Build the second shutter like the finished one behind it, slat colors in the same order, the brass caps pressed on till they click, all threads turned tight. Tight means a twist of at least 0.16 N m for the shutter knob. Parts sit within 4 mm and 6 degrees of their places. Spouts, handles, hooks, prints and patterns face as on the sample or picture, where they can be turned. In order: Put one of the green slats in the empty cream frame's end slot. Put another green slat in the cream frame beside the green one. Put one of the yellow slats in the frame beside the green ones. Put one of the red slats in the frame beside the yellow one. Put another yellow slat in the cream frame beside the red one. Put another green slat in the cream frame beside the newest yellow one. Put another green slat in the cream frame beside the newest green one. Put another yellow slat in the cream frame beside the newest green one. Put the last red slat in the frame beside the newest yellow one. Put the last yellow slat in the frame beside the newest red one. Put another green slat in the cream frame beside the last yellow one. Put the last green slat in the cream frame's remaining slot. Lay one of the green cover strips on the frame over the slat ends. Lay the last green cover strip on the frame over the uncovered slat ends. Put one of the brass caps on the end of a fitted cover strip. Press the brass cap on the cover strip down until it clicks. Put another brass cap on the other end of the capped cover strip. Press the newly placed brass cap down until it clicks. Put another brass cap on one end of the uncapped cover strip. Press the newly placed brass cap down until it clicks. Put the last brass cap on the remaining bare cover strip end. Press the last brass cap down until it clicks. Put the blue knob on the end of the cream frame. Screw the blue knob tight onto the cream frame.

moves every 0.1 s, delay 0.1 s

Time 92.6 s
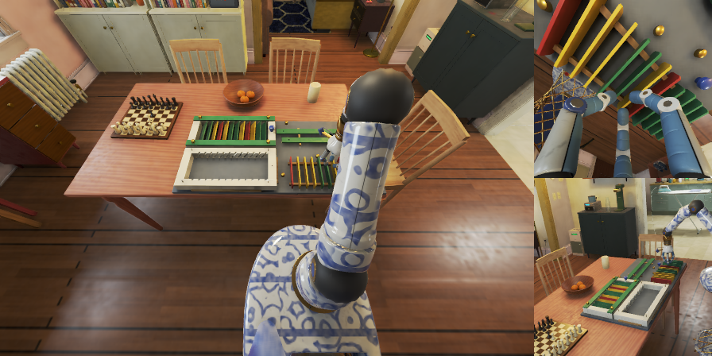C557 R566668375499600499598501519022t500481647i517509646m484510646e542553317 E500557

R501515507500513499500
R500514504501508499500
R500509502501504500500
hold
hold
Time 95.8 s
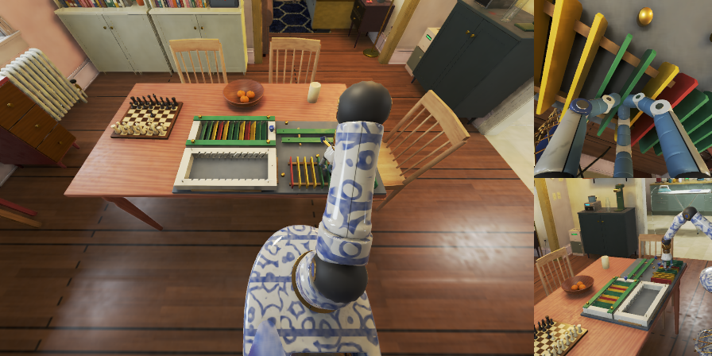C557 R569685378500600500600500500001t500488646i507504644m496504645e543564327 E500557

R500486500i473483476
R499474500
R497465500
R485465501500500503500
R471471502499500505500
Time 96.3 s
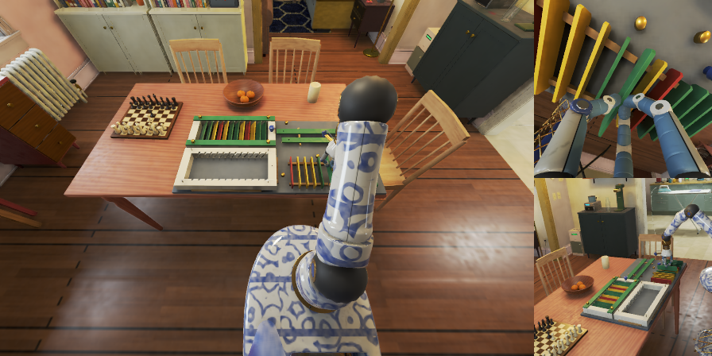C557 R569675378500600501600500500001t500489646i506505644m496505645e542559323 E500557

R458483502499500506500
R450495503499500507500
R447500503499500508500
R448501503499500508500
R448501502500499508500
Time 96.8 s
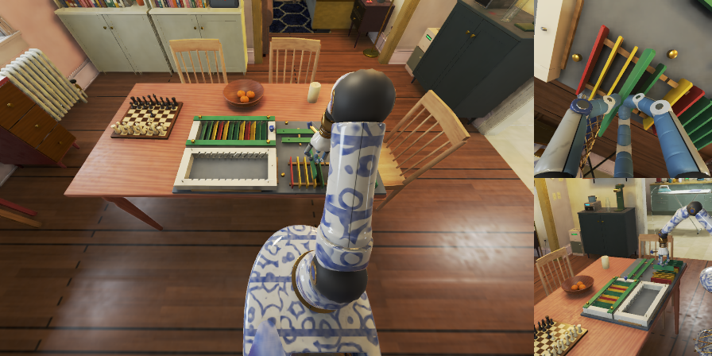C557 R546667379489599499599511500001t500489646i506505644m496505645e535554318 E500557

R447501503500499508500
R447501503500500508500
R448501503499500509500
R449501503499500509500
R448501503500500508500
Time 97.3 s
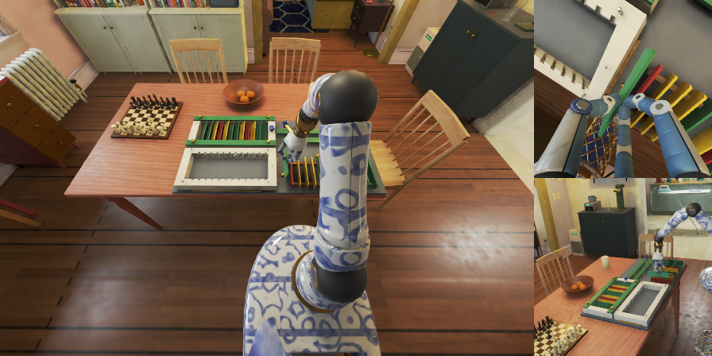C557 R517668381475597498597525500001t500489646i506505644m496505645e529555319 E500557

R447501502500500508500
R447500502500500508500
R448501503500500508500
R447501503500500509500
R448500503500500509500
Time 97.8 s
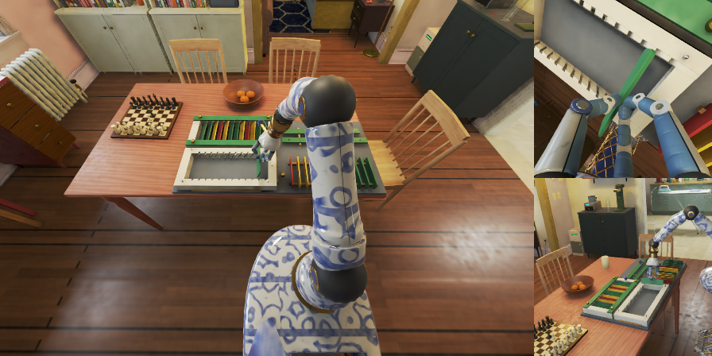C557 R487668382461592497592539500001t500489645i506505644m496505645e523559322 E500557

R448500503500500508500
R447501503500500508500
R448501503500500508500
R448501503500500509500
R448502502500500509500
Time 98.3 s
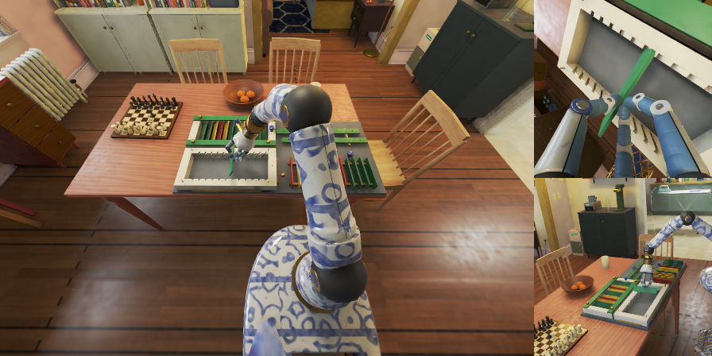C557 R458668384448585496586552500001t500489645i506505644m496505645e515565326 E500557

R449502503500500508500
R450503503500500507500
R455510502500500506500
R465516501500500504500
R477515500
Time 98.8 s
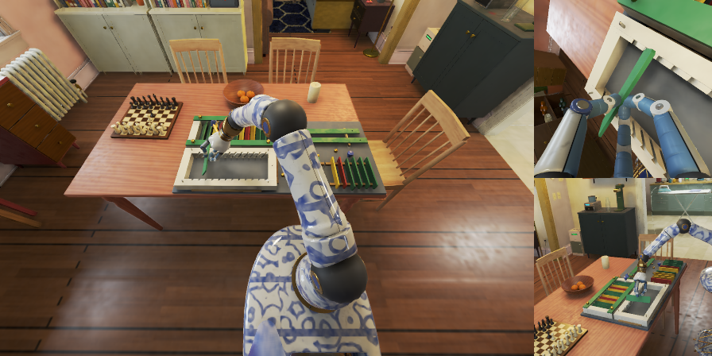C557 R431671385437578495578563500001t500489645i506505644m496505645e506577330 E500557

R487512500
R494507500501501501500
R499502500
hold
hold
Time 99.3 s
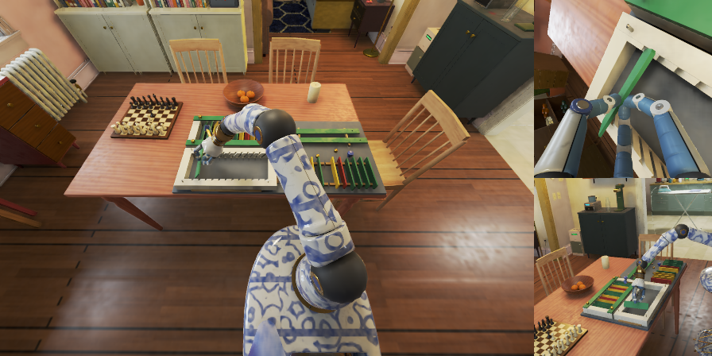C557 R423676384436577495577564500001t500489645i506505644m496505645e502583332 E500557

R498502500499501502500
R496505500498502503500
R495507500499502502500
R494507500500501501500
R495504500
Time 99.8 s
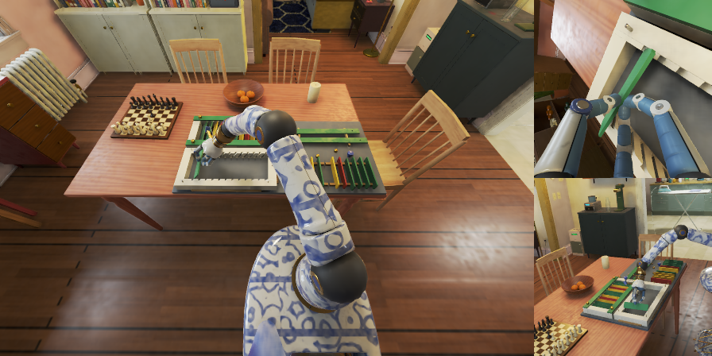C558 R422678384434575496575566497001t500489645i506505644m496505645e503585333 E500557

R497503501
R498503501501501500500
R497504500503502500500
R496505499503503500500
R494507499502502500500
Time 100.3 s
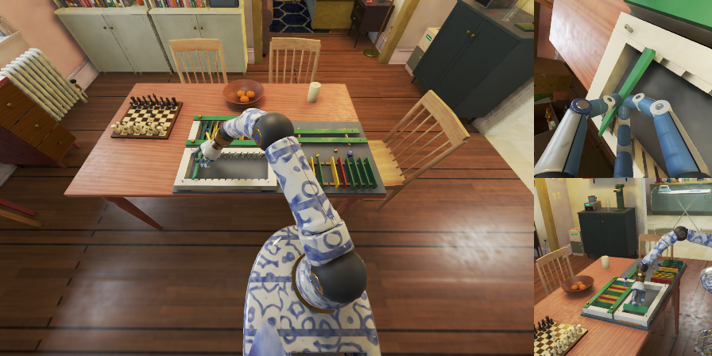C557 R420680385433574498574567497001t500489645i506505644m496505645e501586333 E500557

R492510499
R490511499
R491511500
R493509500
R496505500
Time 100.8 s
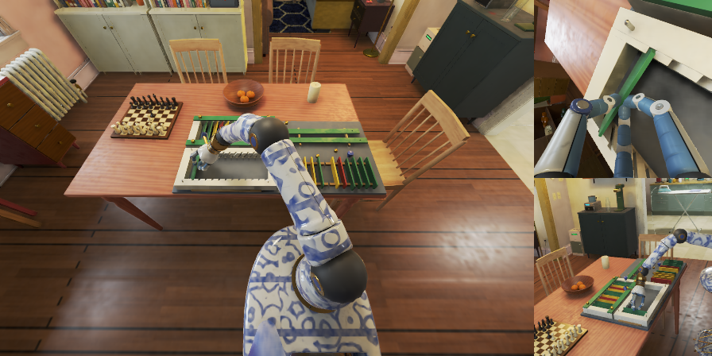C557 R415685384433575500575567497001t500489645i506505644m496505645e499590333 E500557

hold
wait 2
Rt500514493i485491490m515490489
R501499500t500499500i499500500m501500500
R501498500i501500500m499500500
Rt500499499i501500499m499500499
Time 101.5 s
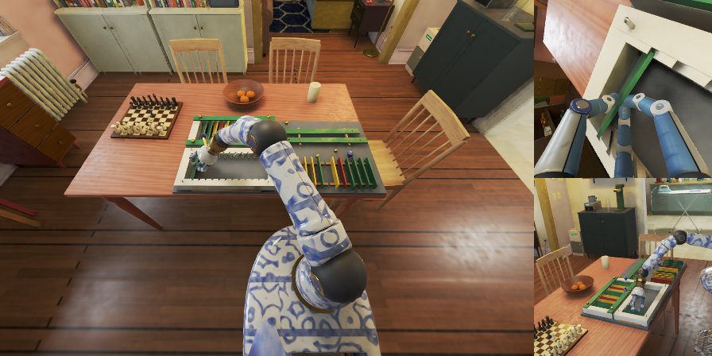C557 R414687384433574501574567497004t500487646i507505645m495506646e498592333 E500557

Rt500499499i501500499m499501499
R501499500t500498499i502501499m498501499
R505494500t500495500i505503501m492503501
R510489500t500495501i506503502m491503502
R518480499t500497501i506502502
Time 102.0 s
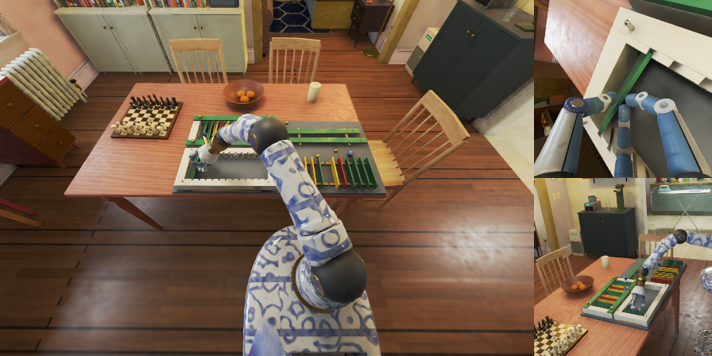C557 R416685384433574501574567497013t500482646i511507645m490508645e499590333 E500557

R526473499t500500501i504501501m496501501
R537474499500500498500
R545480499499500495500m498500500
R549489498499499493500
R552496497500499492500
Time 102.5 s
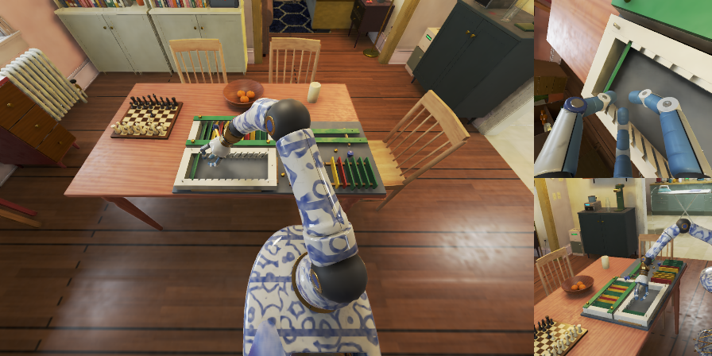C557 R434673384437577501577563497021t500481647i516509646m484509647e509576331 E500557

R554499497500499491500
R554499497499499491500
R554499497499500491500
R554500498499500491500
R554499497499499491500
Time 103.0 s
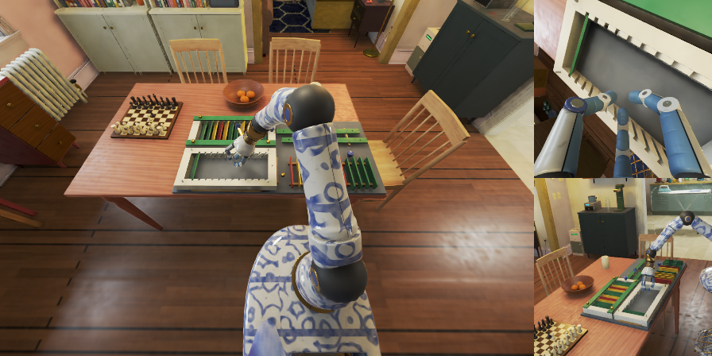C557 R463673383449586501586551497021t500481647i516509646m483509647e518565326 E500557

R554499498500499491500
R554499497500499490500
R554500497499499490500
R554500498499500491500
R553500498499500491500
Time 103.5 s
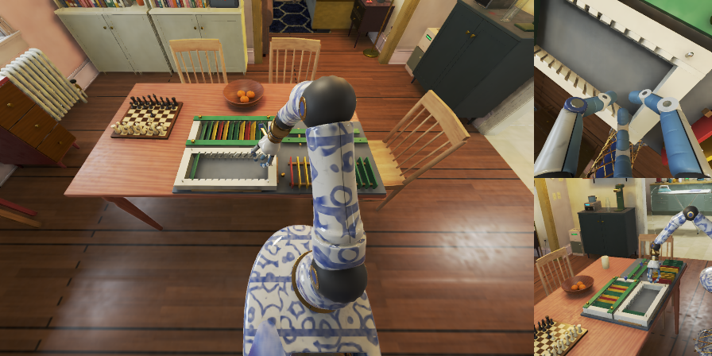C557 R493673381463593500593537498021t500481647i516509646m483509647e524559322 E500557

R554499498500499491500
R553499497500499491500
R553499497500500491500
R552499498500500491500
R553499498499499491500
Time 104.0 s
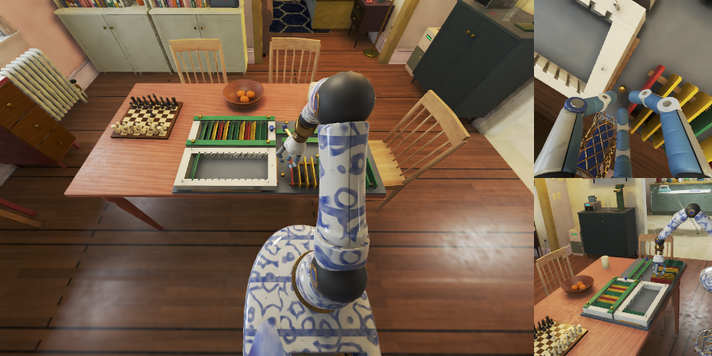C557 R522672380478598501598522499021t500481647i516509646m483509647e530556320 E500557

R553499497499499491500
R552499497500500491500
R551500498500500491500e512501501
R547505498500500492500
R540509498500500493500
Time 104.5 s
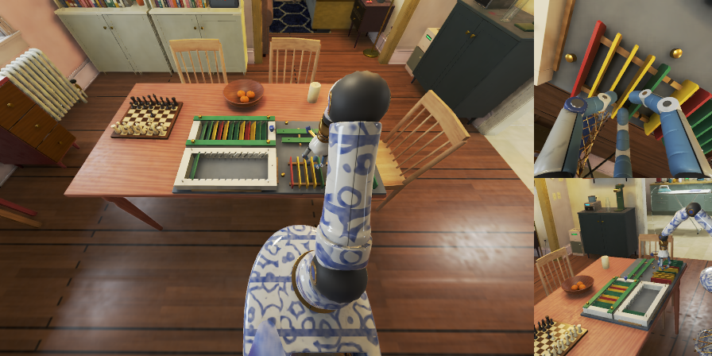C557 R551672379494600500600506499021t500481647i516509646m483509647e536556320 E500557

R525511499500500495500
R511512500
R504508500
hold
hold
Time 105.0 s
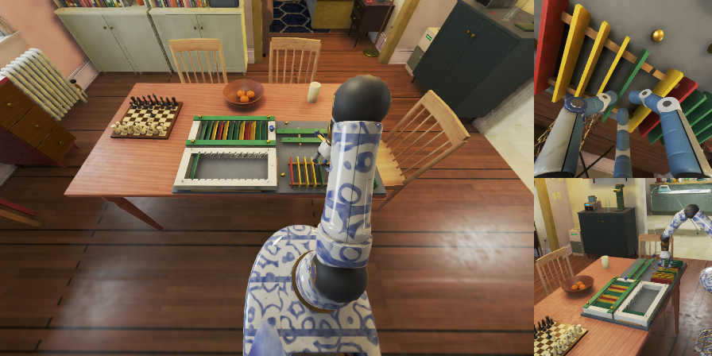C557 R561677378499600500600501499021t500481647i516509646m483509647e539559323 E500557

hold
R500505500500499499500
R500510499
R500513500
R500514500
R500513500
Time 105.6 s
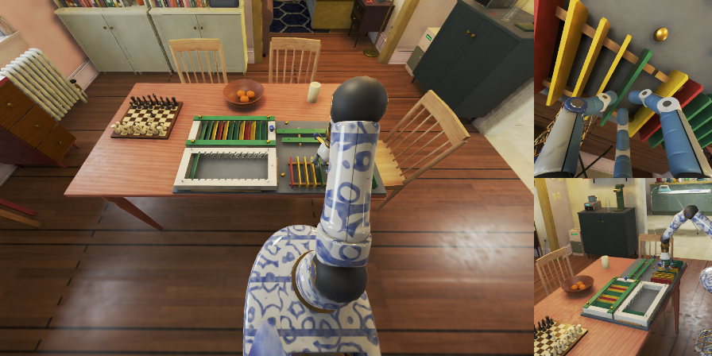C557 R561681378500600500600500500021t500481647i516509646m483509647e539561325 E500557

R500510500
R500505500
R500502500
hold
hold
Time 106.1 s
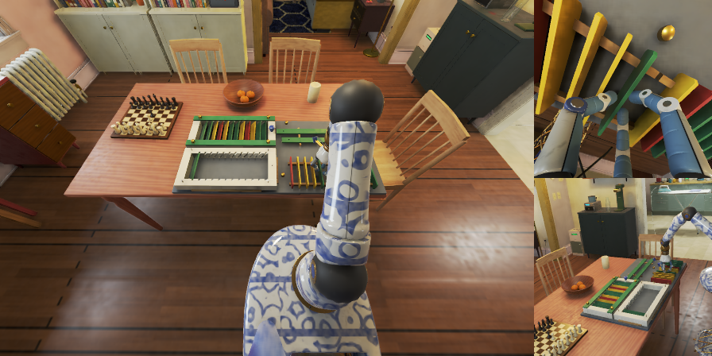C557 R561686378500600500600500500021t500481647i516509646m483509647e539563327 E500557

Rt500503500i498499500m502499500
Rt500505500i496498500m504498500
Rt500505500m504498500
Rt500505500i496498500m505498500
Rt500505500i496498500m505498500
Rt500501500i496497500m505497500
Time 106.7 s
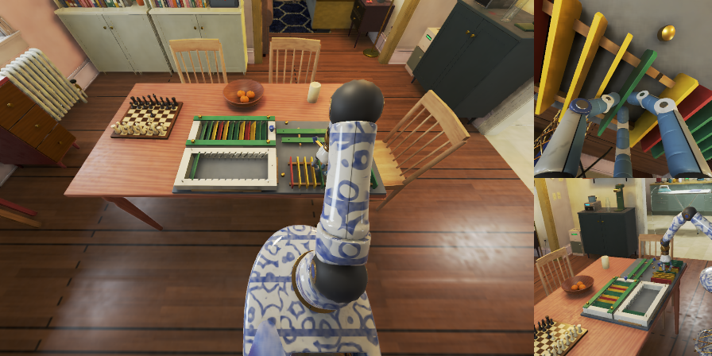C557 R561686378500600500600500500012t500487647i513507647m487507647e539563327 E500557

Ri501500500m505496500
Rm505496499
Rm506496499
Rt500512494i486492492m513492491
Rt500522487i474485482m523485481
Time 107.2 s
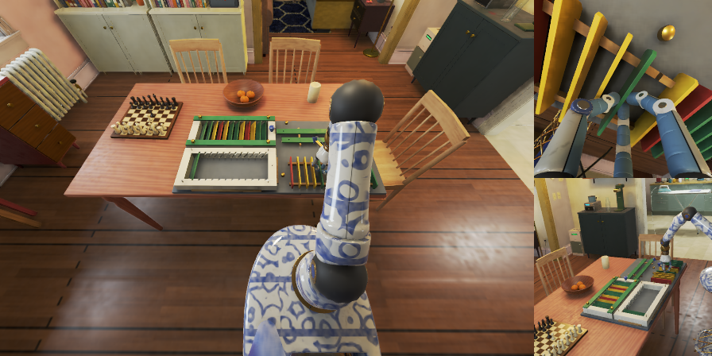C557 R561686378500600500600500500009t500486648i512507647m493506648e539563327 E500557

Rt500529481i469482474m528481472
R500498500t500527482m528481472
R500493500
R500487499
R500476499
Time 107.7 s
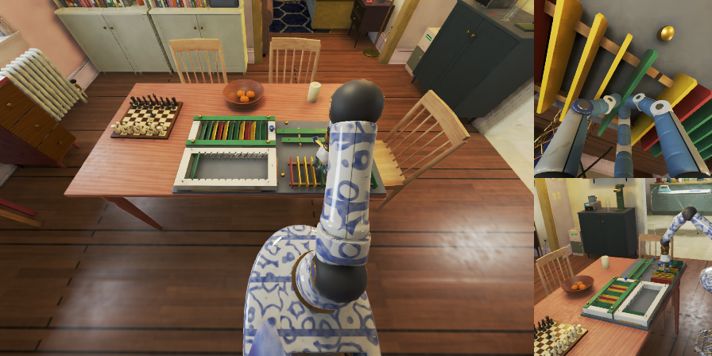C557 R561684378500600500600500500001t500489646i506505644m496505645e539563327 E500557

R497466500
R486465501500500502500
R473470502500500504500
R461482503499500506500
R453494503499500508500
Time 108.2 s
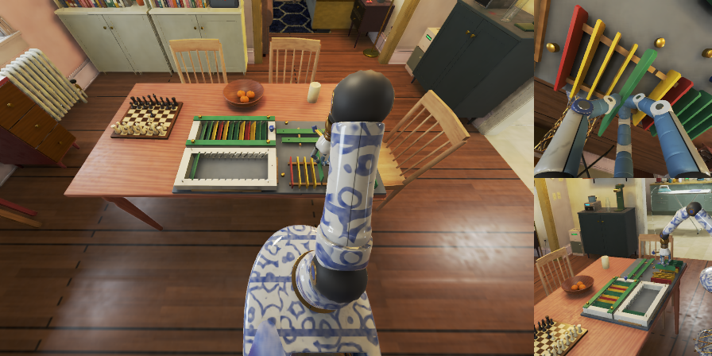C557 R555669378497600501600503500001t500489646i506505644m496505645e536554319 E500557

R449500503499500509500
R448501503499500509500
R449501503499500509500
R449501503500500509500
R449501503500500509500
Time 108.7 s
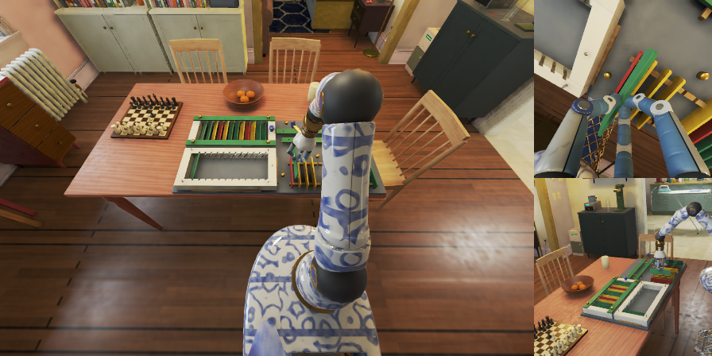C557 R527668380482598499598518500001t500489646i506505644m496505645e531554318 E500557

R448501503500500509500
R449501503499499509500
R450500503499499510500
R449500503500500510500
R449501503500500509500
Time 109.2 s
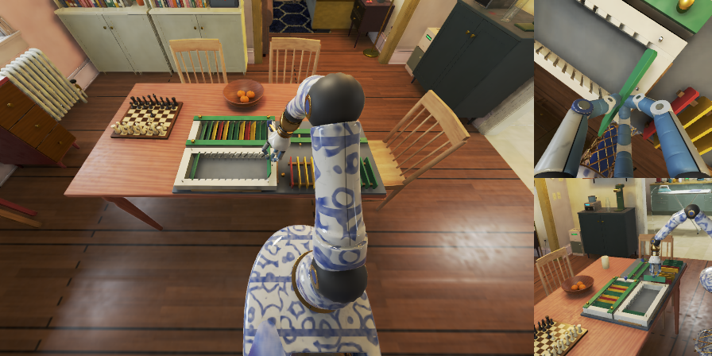C557 R499668381466594497594534501001t500489646i506505644m496505645e526557321 E500557

R449501503500500509500
R450501503500500509500
R450501503500500509500
R449501503500500509500
R449501503500500509500
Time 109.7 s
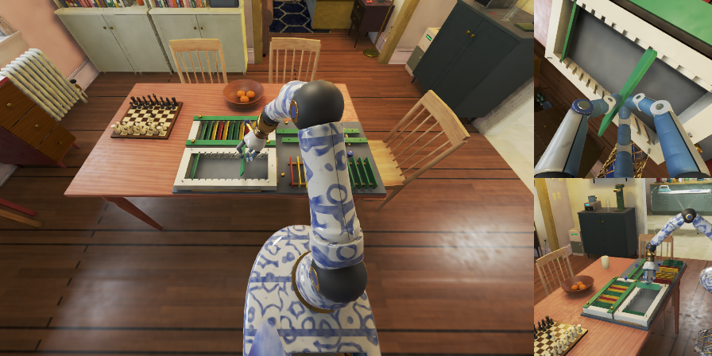C557 R470668383452587496588548501001t500489646i506505644m496505645e520563325 E500557

R449501503500500509500
R450502503500500509500
R452504503500501509500
R458510501500501507500
R466515500500500504500
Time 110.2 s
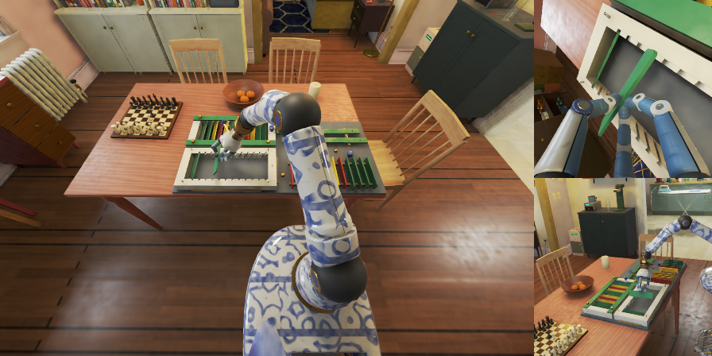C557 R442669384439579495579562500001t500489646i506505644m496505645e512572330 E500557

R477515500
R488512500
R495506500
hold
hold
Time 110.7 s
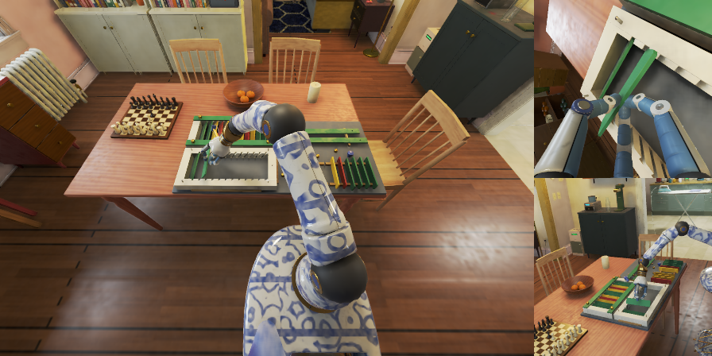C557 R431676384436577495577564500001t500489646i506505644m496505645e507580332 E500557

hold
hold
R498503500499500503500
R496506500498501504500
R495508500498501503500
R495507500
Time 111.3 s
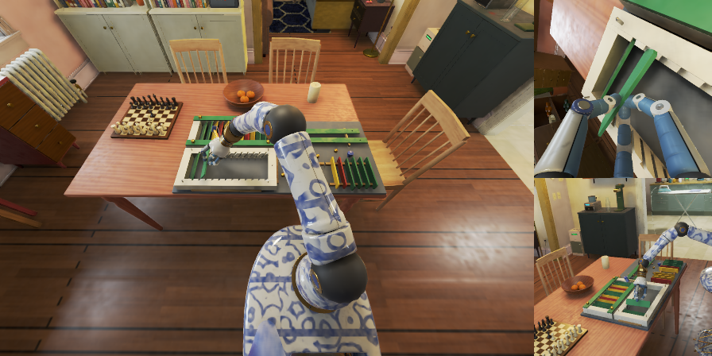C557 R430677384433574494575567498001t500489646i506505644m496505645e508582334 E500557

R496505501
R497504502501500500500
R497503501502501500500
R497503500503502500500
R496505499502502500500
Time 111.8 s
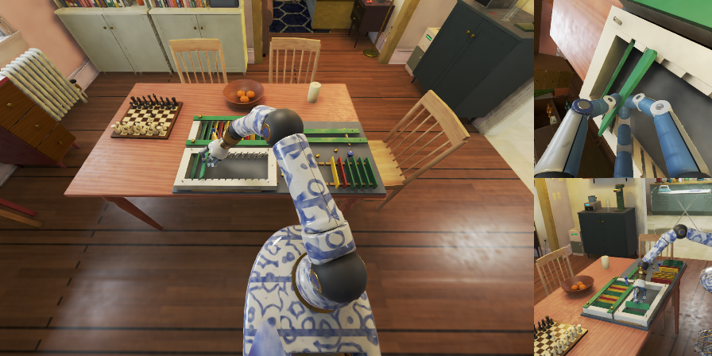C557 R427680385433574495574567498001t500489646i506505644m496505645e507584335 E500557

R494507499502502500500
R491510499
R490511499
R491511500
R493509500
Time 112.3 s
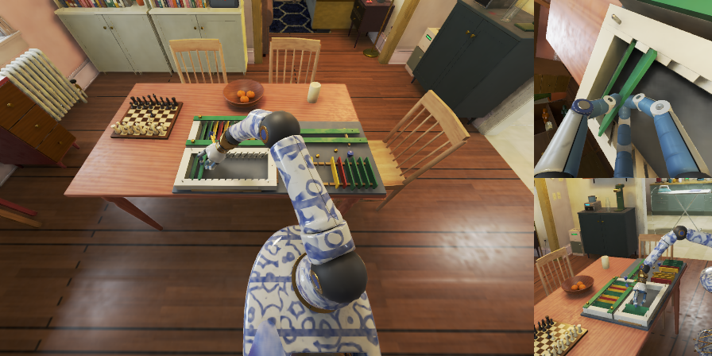C557 R424684384433574499574567498001t500489646i506505644m496505645e505587335 E500557

R496505499
hold
R500500500
hold
Rt500520488i478486483m522485481
Rt500507497i492495496m508494495
